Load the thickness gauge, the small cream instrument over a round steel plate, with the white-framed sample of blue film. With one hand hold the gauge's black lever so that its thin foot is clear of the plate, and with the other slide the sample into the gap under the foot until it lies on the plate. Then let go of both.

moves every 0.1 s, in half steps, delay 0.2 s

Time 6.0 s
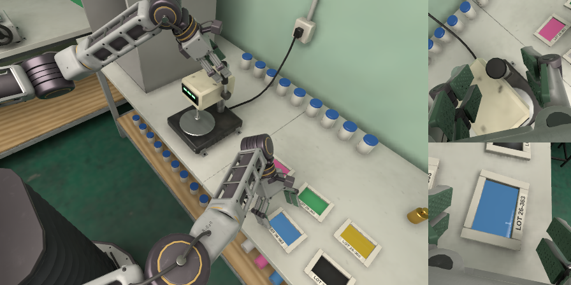C552 R557681328540573444419500442112e485614274 L507609412558579519519509402065e385613397

R498508496500500500500 L507510501
L500500500
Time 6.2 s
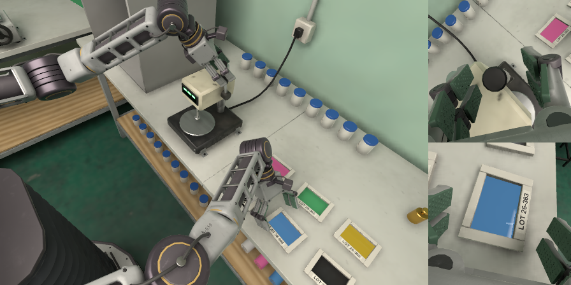C552 R557685328540573445419500441112e485616273 L511614413558579519520509402065e387613395

hold
R496496499500500500467 L494496501500498500460
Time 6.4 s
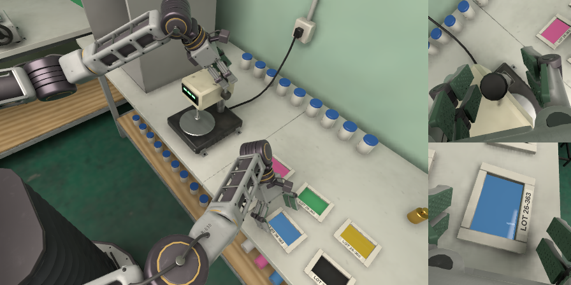C552 R557686328540573445419500441112e485616274 L512615413558579519520509402065e387613395

L496496499500498500460
L497496500500500500460
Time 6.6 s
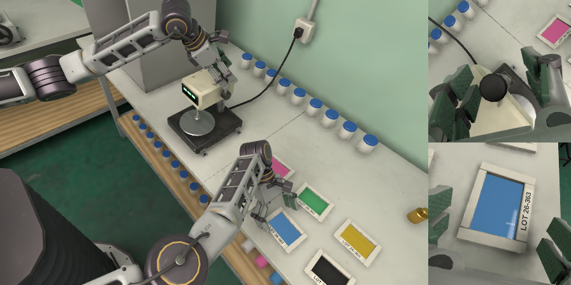C552 R557686328540573445419500441112e485616274 L512616413558579519520509402065e387613395

L498496499498500499468
hold
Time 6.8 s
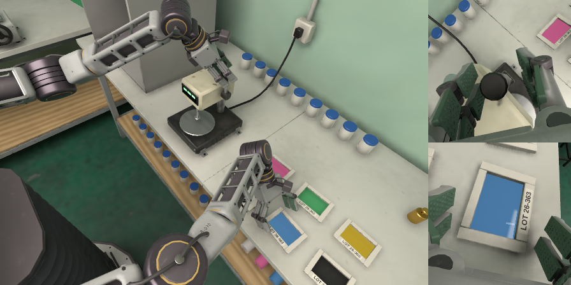C552 R557686328540573445419500441101e485616275 L512615413558579520521509403045e387613395

hold
R495494496
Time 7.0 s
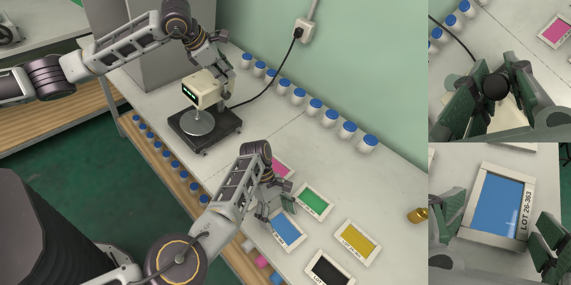C552 R557686328540573445419500441089e485616275 L512615413558579520520509403023e387613395

R495482496 L498498496
R497466497
